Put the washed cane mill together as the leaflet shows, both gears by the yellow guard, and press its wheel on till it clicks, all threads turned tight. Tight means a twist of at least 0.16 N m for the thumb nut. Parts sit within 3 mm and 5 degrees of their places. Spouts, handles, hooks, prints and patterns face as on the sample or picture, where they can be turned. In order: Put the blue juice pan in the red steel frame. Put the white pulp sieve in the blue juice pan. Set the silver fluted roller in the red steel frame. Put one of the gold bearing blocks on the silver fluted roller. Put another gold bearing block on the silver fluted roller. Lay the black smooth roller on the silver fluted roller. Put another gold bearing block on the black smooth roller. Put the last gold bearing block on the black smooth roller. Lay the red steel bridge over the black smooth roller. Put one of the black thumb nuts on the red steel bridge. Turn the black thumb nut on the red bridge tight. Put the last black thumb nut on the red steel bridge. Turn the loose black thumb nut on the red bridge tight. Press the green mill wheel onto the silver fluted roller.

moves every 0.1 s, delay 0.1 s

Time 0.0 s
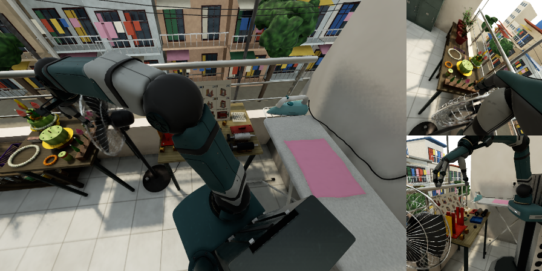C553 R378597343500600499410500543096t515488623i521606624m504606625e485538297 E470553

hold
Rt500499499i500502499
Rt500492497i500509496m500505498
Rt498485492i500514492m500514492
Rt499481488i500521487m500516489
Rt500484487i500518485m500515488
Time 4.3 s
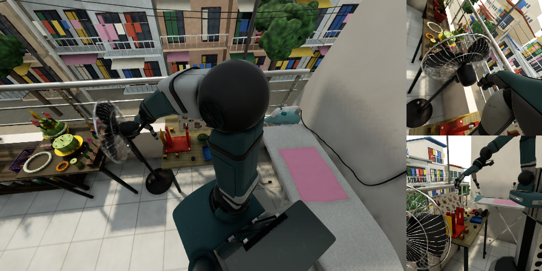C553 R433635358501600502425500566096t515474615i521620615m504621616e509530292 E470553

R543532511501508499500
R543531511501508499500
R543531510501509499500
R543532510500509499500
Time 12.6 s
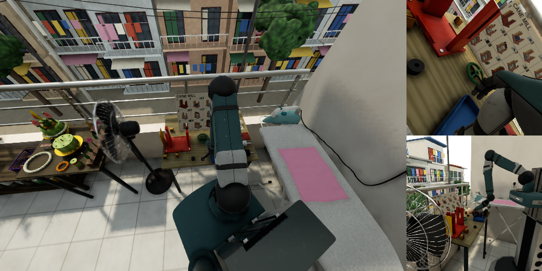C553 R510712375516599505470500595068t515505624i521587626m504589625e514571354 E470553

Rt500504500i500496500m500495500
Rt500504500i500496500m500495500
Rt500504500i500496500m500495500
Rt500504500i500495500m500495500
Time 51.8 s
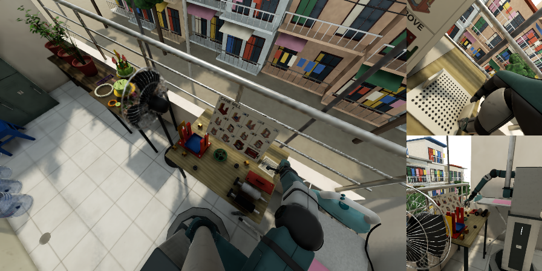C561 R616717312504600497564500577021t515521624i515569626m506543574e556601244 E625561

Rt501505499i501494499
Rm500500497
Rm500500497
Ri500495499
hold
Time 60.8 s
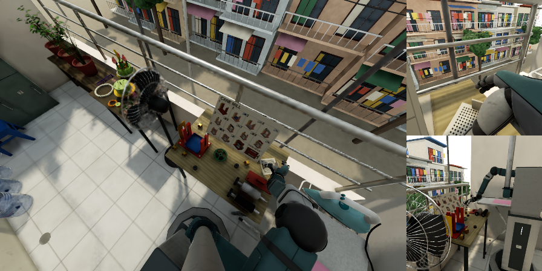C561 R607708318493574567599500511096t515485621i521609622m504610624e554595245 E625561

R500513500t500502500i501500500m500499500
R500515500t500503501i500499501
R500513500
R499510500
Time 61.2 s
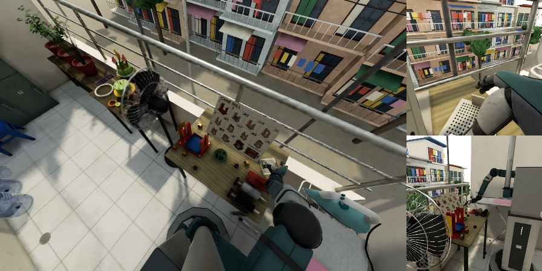C561 R607714318492574566599500511096t515488622i521609623m504608624e554601245 E625561

R500505500m500499500
R500502499t500498499m500501500
Rt500502501i500496502m500497502
Rt500499500i500498501m500499501
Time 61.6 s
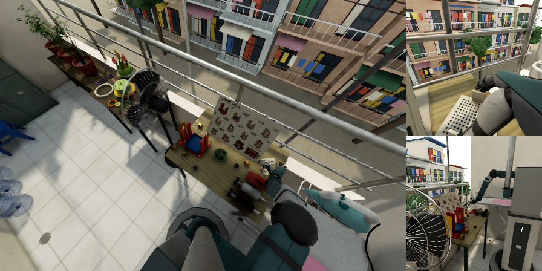C561 R607716318492574567599500511096t515489623i521607623m504609624e554602245 E625561

Rt500501501i500496502m500496501
Rt500502500i500495501m500495500
Rt500502501i500495501
Rt500508501i500497500m500494500
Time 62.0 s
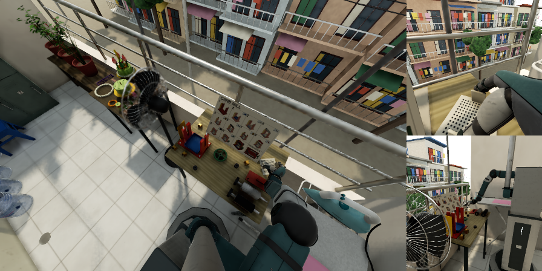C561 R607716318493574567599500511096t515490624i521602625m504603625e554602245 E625561

Rt500503501i500501500m500494500
Ri500501500m500499500
Rt500503501i500497501
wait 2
R501499500498499500500i500498500m500498500
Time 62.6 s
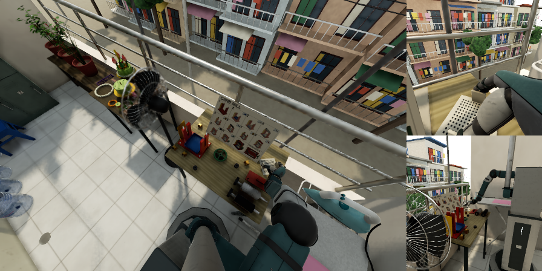C561 R607716318492574567599500511095t516491624i521601625m504601625e554602245 E625561

R501499500495497499500
R502499500490494498500
R503499500486491498500
R504498500485490497500
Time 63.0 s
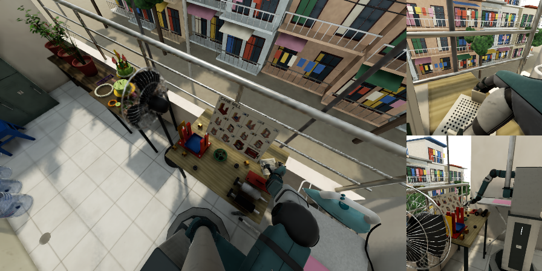C561 R608716318490581557598500518095t516491624i521601625m504601625e554600245 E625561

R504498500486488496500
R503498501486487495500
R503499500487487495500
R503499500487487495500
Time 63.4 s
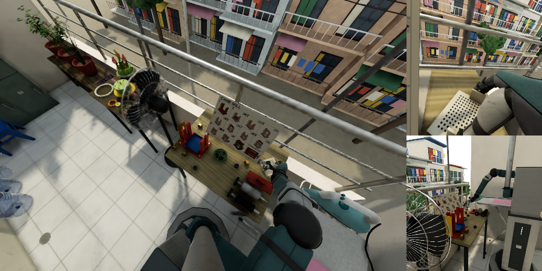C561 R609716317487592536593499536095t516491624i521602625m504601625e554599245 E625561

R502500500488486495500
R501500500489485494500
R501500500490485493500
R502500500490485493500
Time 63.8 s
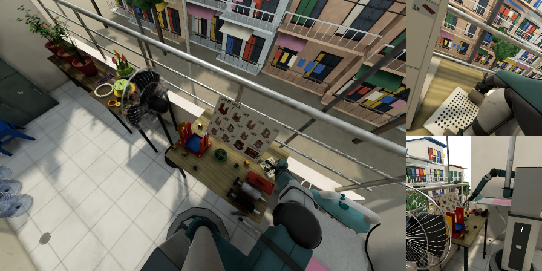C561 R610716317490598517584499555095t516491624i521602625m504601625e554600245 E625561

R502500500491486494500
R501500500494490495500
R500500499496493497500
hold
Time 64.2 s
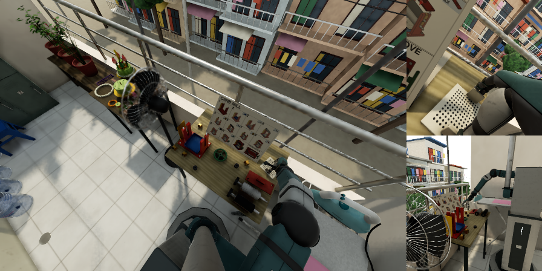C561 R611716316496600505572500569095t516491624i521602625m504601625e554600245 E625561

hold
R500500500500500500500t499505501i500496501
Rt499509502i500493502m500497501
Rt499514503i500490503m500495501
Rt499515502i500489502m500494500
Rt500515502i500489502m500495500
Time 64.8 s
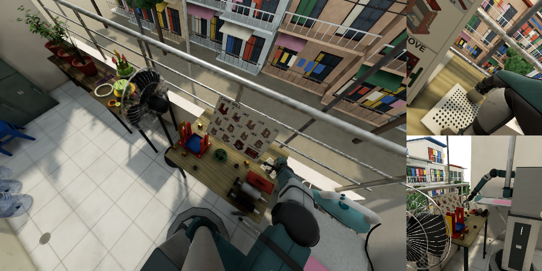C561 R611716316497600504571500570093t515493624i521601625m504600625e554600246 E625561

hold
hold
R500495499
R499489499
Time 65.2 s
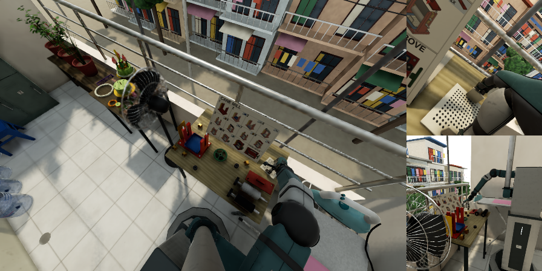C561 R611716316497600504571500570092t515493624i521601625m504600625e554600245 E625561

R496482497
R490479494500499500500
R480480489
R470483484500498500500
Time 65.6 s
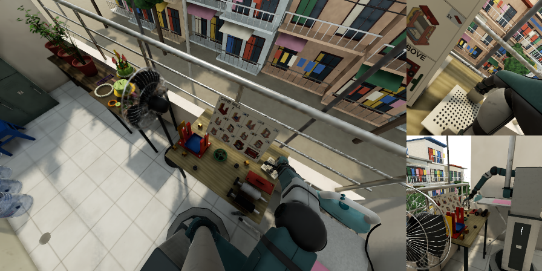C561 R608708314497600504571499571092t515493624i521601625m504600625e552589244 E625561

R463484478499497500500
R459484474499497501500
R458485471500498501500
R459487469500498501500
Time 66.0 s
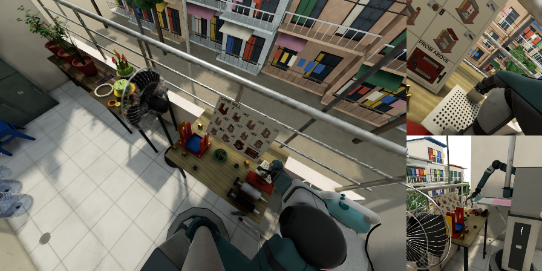C561 R592701304497600504568499573092t515493624i521601625m504600625e545573241 E625561

R460488466499498500500
R460489465499498501500
R460489465499498501500
R461490465499498500500
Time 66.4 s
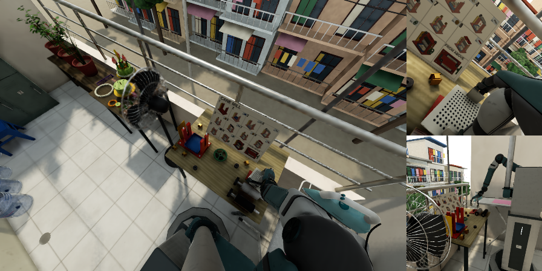C561 R574696289497600503566500575092t515493624i521601625m504600625e539561237 E625561

R462490464500498500500
R464490464t501515502
R467492466499499501500
R473494471499499501500
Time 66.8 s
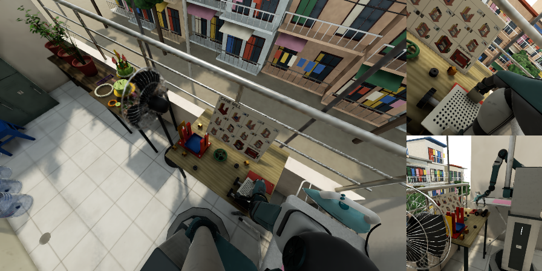C561 R559691273497600504564499577092t515493624i521601625m504600625e534552232 E625561

R482496480
R489497488
R495498495500499500500
R498500499
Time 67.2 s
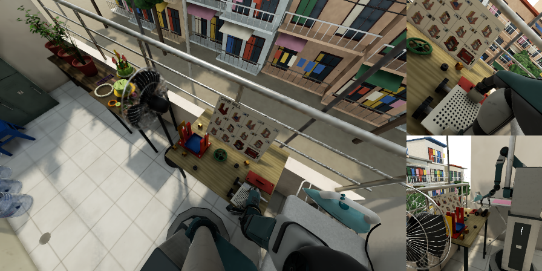C561 R551690265496600503563500577092t515493624i521601625m504600625e532550230 E625561

hold
R500500500
hold
B495500500
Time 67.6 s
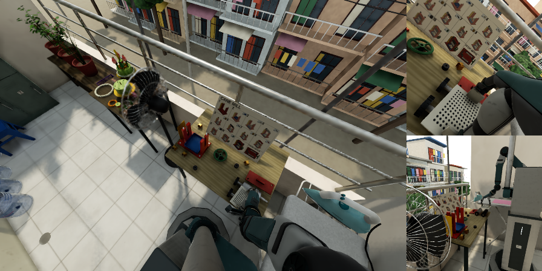C561 R551690265497600503563500578092t515493624i521601625m504600625e532550230 E625561

B486500500
B476500500
B466500500
Rt502514503 B457500500
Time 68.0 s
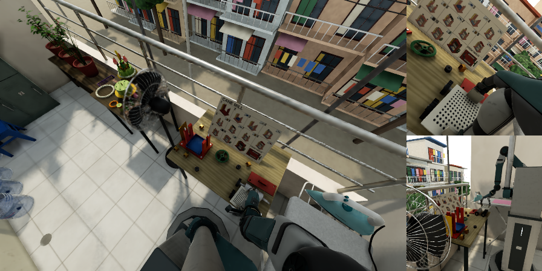C561 R551690265496600503563500578092t515493624i521601625m504600625e530550232 E625561

B450500500
B444500500
B439500500
B435500500
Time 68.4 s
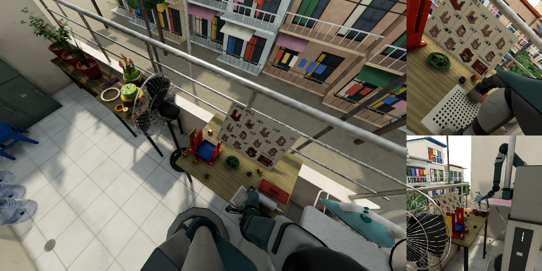C561 R551690265496600503563500578093t516493624i521601625m504600625e528550232 E625561

B433500501
B432500501
Rt499515502 B432500500
B435500500
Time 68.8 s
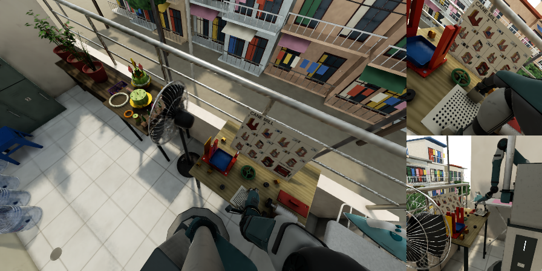C561 R551690265497600503563500578093t516493624i521601625m504600625e529550232 E625561

B439500500
B444500500
B450500500
B458500500
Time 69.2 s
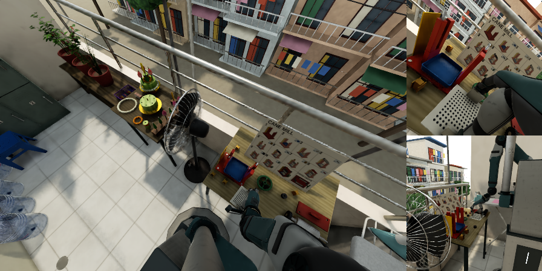C561 R552690265497600503563500578092t515493624i521601625m504600625e530550231 E625561

B465500500
B475500500
B485500500
hold
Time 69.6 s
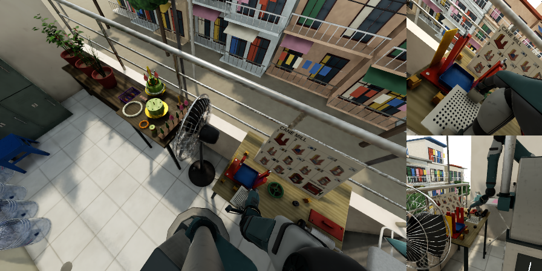C561 R552690265497600503563500578092t515493624i521601625m504600625e532550230 E625561

hold
hold
hold
R499500501
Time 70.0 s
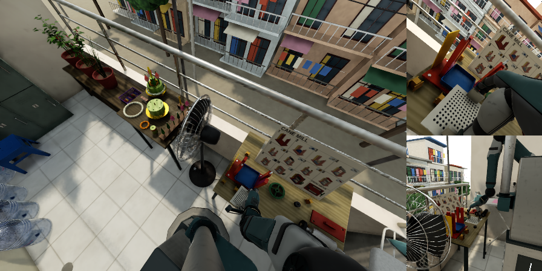C561 R551690265497600503563500578092t515493624i521601625m504600625e531550230 E625561

R499503503500499500500
R499506506500497499500
R497512513499495499500
R494518519499494499500
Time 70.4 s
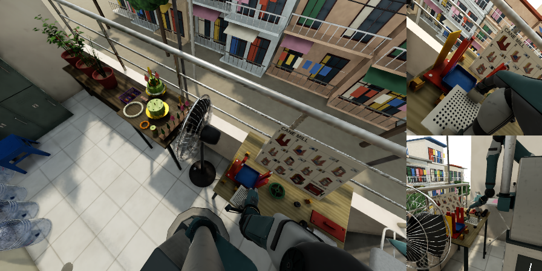C561 R551692268497600503561499580092t515493624i521601625m504600625e532553234 E625561

R495519522500493499500
R496517522500494498500
R499512516500496499500
R502506510
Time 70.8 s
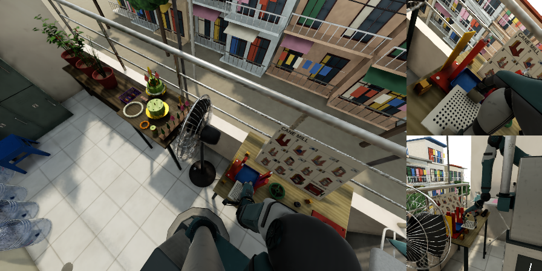C561 R549700276499600501553499585092t515493624i521601625m504600625e532560241 E625561

R502502505
hold
hold
hold
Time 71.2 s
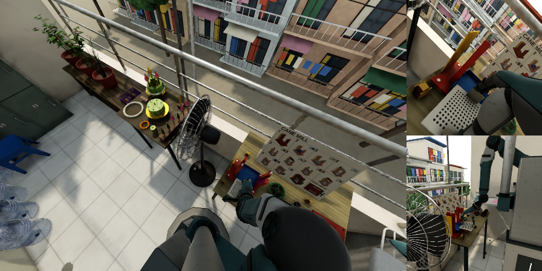C561 R550701278499600501553499585092t515493624i521601625m504600625e533561241 E625561

R503499504
R507499508
R509500512
R510500513
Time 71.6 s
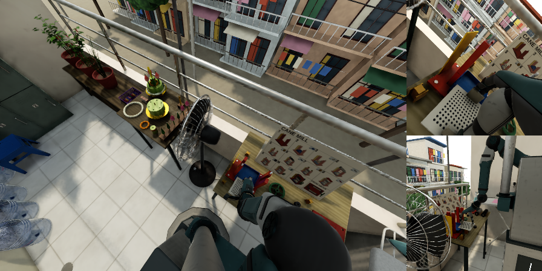C561 R552701281499600501553499585092t515493624i521601625m504600625e533562241 E625561

R511500516
R513501518500500500500
R516503522
R518503525500500499500
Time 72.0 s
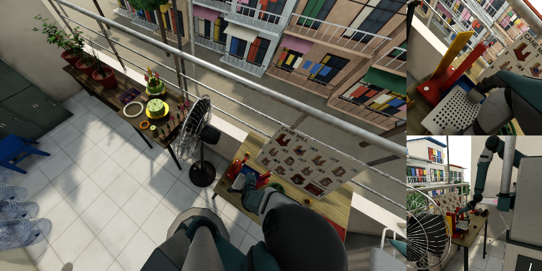C561 R558702290499600501553500585092t515493624i521601625m504600625e534564243 E625561

R518503525
R516503524
R512504518
R508503512
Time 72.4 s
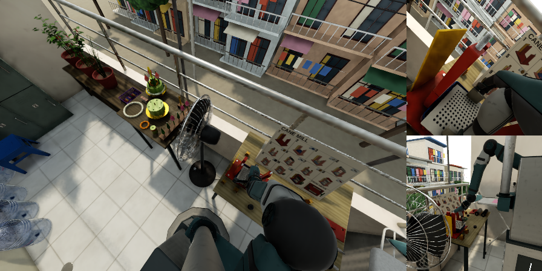C561 R565703300500600501553499585092t515493624i521601625m504600625e536569245 E625561

R504501505
hold
hold
hold
R500503501
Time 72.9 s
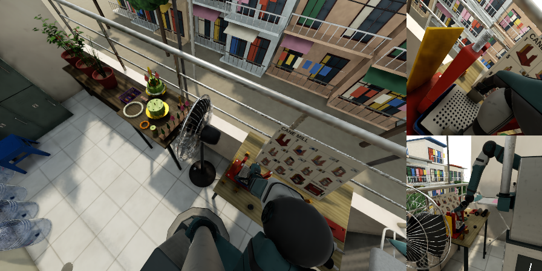C561 R566704301500600501553499585092t515493624i521601625m504600625e536570246 E625561

R500506501
R500508501
R500510500
R500510500
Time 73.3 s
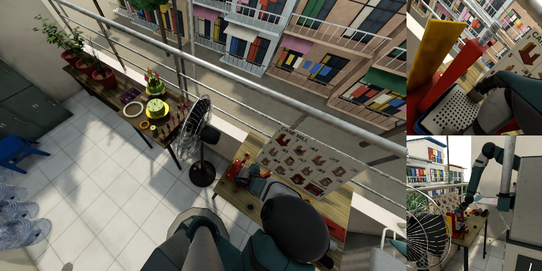C561 R566707301500600501553499585092t515493624i521601625m504600625e537573247 E625561

R500509499
R500508499
R501506499
R502505498
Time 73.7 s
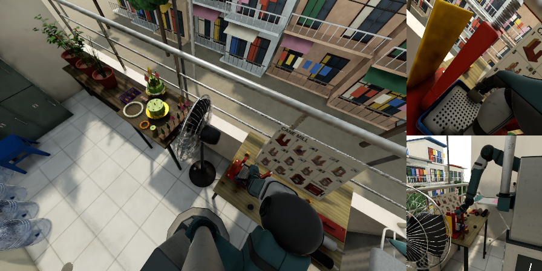C561 R566711301500600501553499585092t515493624i521601625m504600625e538576248 E625561

R502504498
R501502499
hold
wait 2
R501500500t501514502i500489502m499495500
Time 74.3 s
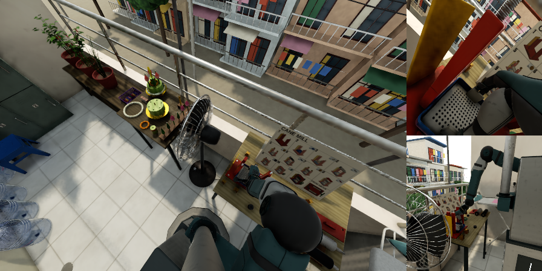C561 R567712301500600501553499585092t515493624i521601625m505600625e538577248 E625561

R502500500
R503501500
hold
R502500499
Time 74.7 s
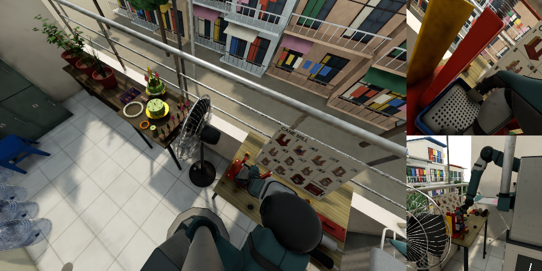C561 R567712301500600501553499585092t516493624i521600625m504599625e539577248 E625561

R502499499500500500500
hold
hold
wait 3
R501500499499500500500
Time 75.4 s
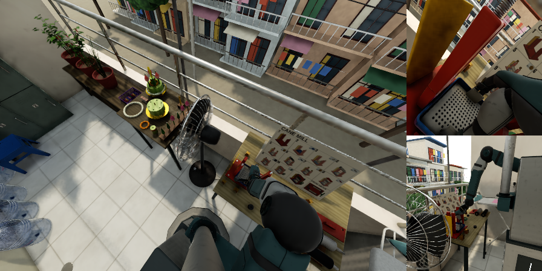C561 R567712301501600501553499585092t516493624i521600625m504599625e539577248 E625561

hold
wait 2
R500500499t499514502m500496500
R499500498
hold
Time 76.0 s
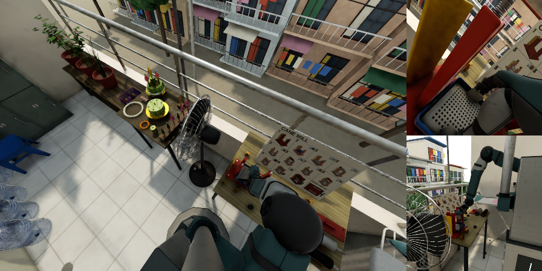C561 R567712301500600500553500585092t516493624i521600625m504599625e539577248 E625561

hold
hold
R500501500500500500500t500507501i500495501m500498500
Rt501500500i500499500m499500500
R500500499t500498500i500502500m500502500
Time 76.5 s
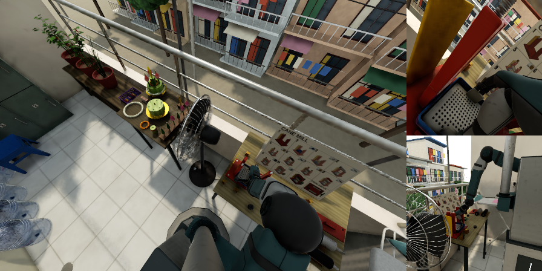C561 R567712301500600501553499585094t516492624i521601625m504600625e539577248 E625561

Rt500496500i500504500m500504500
Rt500493498i500508498m500509499
Rt500495498
Ri500503499m500504499
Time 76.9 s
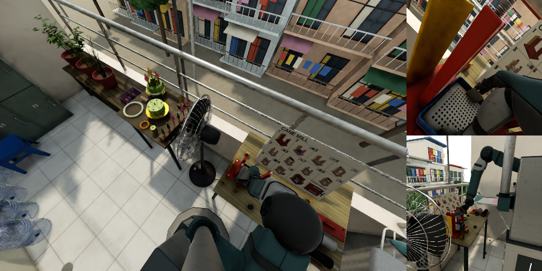C561 R567712301500600500553499585096t516485622i521608623m504608625e539577248 E625561

Rt500500499
R500498500
R500495500
R500490500
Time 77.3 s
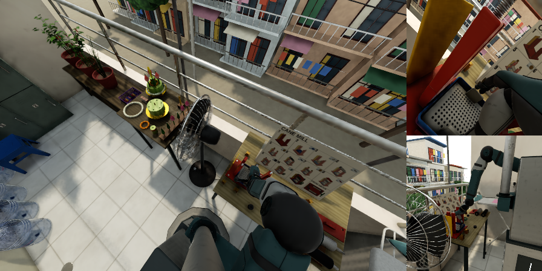C561 R567711301500600500553499585096t516486621i521609623m504608624e539576248 E625561

R500485500t501500501
R500484500t500500501
R499488500t499500500
R499493500
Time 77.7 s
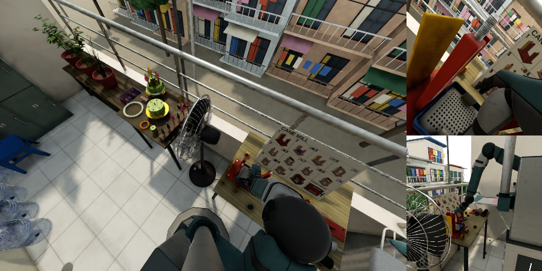C561 R567705301500600500553499585096t516485622i521609623m504608624e537571246 E625561

hold
hold
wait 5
R497499496t500511503i500486502m500488501
R493498490
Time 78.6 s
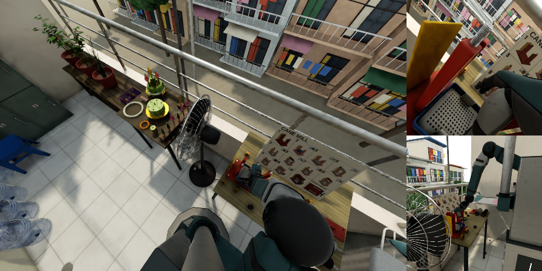C561 R567704301500600500553500585096t515486622i521608623m504608624e537570245 E625561

R486496481m500489501
R481495473500499500500t500508500i500489500m500487500
R476494466t500512500i500494500m500489500
R474493460t500511500i500495500m500495500
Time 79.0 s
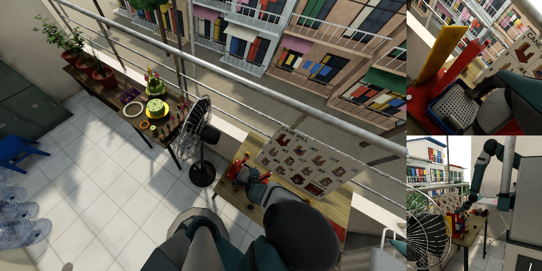C561 R560703291501600501552499585076t515499624i521590625m504590625e535565243 E625561

R479493455498500500500t500505500i500497500m500497500
R489494453497501499500i500498500m500499500
R506496454495502499500t500505500i500495500m500496500
R522498459493503499500t500503500i500498500m500499500
